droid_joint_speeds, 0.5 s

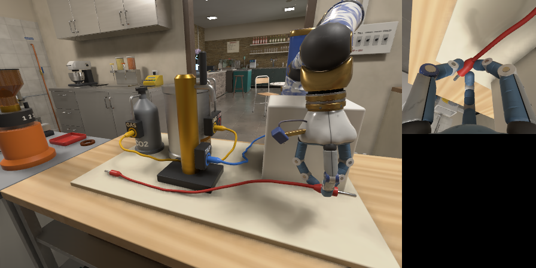R joints -16 63 -35 53 42 70 160, 701 50 886, 8 14 -99, -99 -7 -9, 16, tips 0 -18 146, 14 8 144, -11 8 145. Torso joints 518. Base. Camera 1080 -30 1114, -84 -41 -34, -42 91 -4

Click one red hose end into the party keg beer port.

[0.13, -0.29, 0.03, 0.01, -0.24, 0.15, -0.87, 0.99, 0.000, 0.002, 0.000, 0.003, 0.001, 0.001, -0.002, 0.000, 0.002, 0.000, 0.000, 0.000, 0.000]
